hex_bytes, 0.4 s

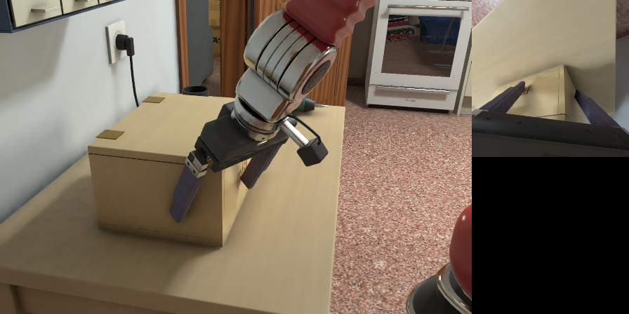R -29 358 624, -32 86 39, -74 2 -67, 128. Camera 421, 0 43 90, 100 0 0

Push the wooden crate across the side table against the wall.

52B7A29B9800800800000
